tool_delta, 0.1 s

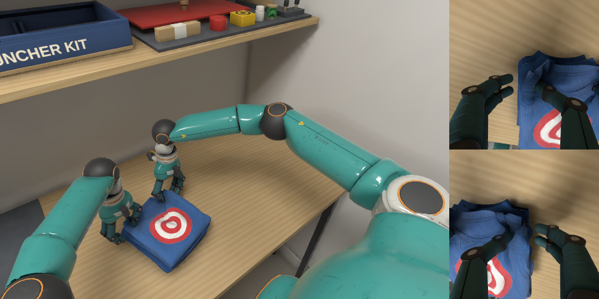R -157 675 569, -5 100 -8, 56 9 82, 35, tips 0 -27 146, 12 25 147, -12 25 147. L -254 673 436, 3 100 5, 56 -5 83, 35, tips 0 27 146, 12 -26 146, -12 -25 147. Base. Camera 738, 2 65 76, 100 -3 0

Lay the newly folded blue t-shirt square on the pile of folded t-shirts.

R501501502500500500498t500501500i500500500m500500500 L500500501500500500496t500497500i500500500m500500500
